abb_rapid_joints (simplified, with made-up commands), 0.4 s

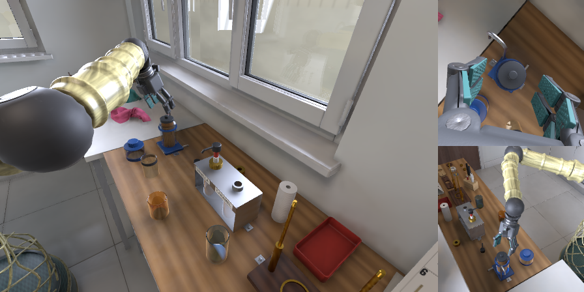R joints 116 57 72 105 89 74 42, 805 -313 216, 38 3 -92, 10 -100 0, 82. Torso joints 525. Camera 298 -979 572, 67 48 -56, 61 -79 4
MoveAbsJ [115.8,57.0,72.0,104.9,89.2,73.5,42.1], v10, fine, tool0;
g_MoveTo 81.5;
Set_torso [525.0];

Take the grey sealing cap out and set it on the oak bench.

MoveAbsJ [115.7,57.2,71.9,104.8,88.2,72.7,42.6], v20, fine, tool0;
Set_torso [523.8];
